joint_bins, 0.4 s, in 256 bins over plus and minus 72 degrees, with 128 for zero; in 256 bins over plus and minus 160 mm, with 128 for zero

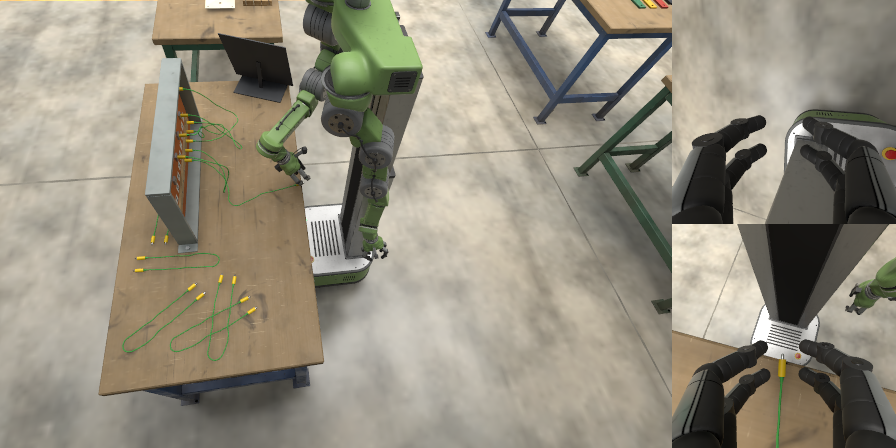R joints -51 -40 85 42 72 -141 1, 179 35 913, -46 -12 -88, -29 96 1, 34, tips 18 -25 147, 18 25 146, -18 25 147, -18 -25 147. L joints -17 -43 23 21 0 -21 -153, -147 275 571, -27 11 -96, 96 1 -27, 40, tips 18 28 147, 18 -28 147, -18 -28 147, -18 28 147. Torso joints 825. Base. Camera 267 940 2112, -14 -48 -87, -99 14 8

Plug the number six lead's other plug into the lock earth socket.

128 128 128 128 128 127 128 69 128 128 128 128 128 128 128 128 128 128 128 128 128 128 128 128 128 128 128 82 128 128 128 128 128 128 128 128 128 128 128 128 128 128 128 128
